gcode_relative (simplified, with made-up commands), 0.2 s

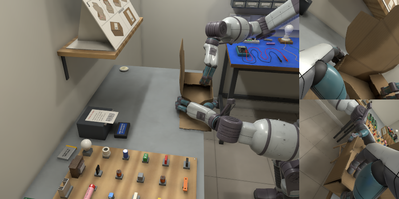R 538 -114 863, 25 -1 -97, 1 100 -1, 47, tips 21 27 152, 29 96 154, 5 94 153. L 571 70 838, 0 -97 -24, -100 0 -1, 119, tips 25 18 148, 31 -141 144, 7 -141 148. Base. Camera 625 1035 1467, 14 -82 -55, -99 -17 -1

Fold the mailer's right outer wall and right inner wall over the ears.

T1 G91 G1 X-0.5 Y-3.1 Z-5.5 A-3.8 B0.2 C-0.1 S32.6
T1 M100 (thumb) -0.1 -0.9 0.0
T1 M100 (index) 0.6 1.5 0.4
